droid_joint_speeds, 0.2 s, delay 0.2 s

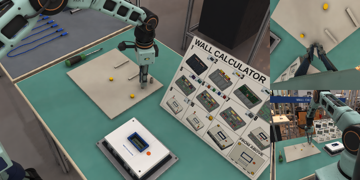R joints 1 57 -3 70 4 53 25, 649 -34 54, 0 0 -100, 50 87 0, 13. Torso joints 424. Base. Camera 140 -582 790, 44 52 -73, 76 -65 0

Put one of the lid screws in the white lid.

[-0.01, -0.01, -0.01, 0.01, 0.01, -0.02, 0.04, 0.96, 0.000, 0.000, 0.000, 0.00]
